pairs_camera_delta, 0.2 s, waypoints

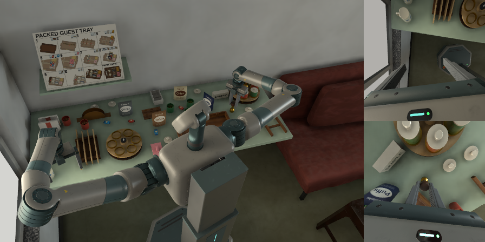R 334 -112 2092, -3 66 75, 82 45 -35, 31. L -526 233 1457, -3 66 75, 84 -38 38, 128. Base. Camera 1558, 4 -66 -75

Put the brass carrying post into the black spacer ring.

R: position x=-1 y=-11 z=-13 grip=-11 | L: position x=+0 y=+0 z=+0 rotation rx=+0.1 ry=+0.0 rz=+0.0 | base forward=+0 left=+0 turn_left=+0.0
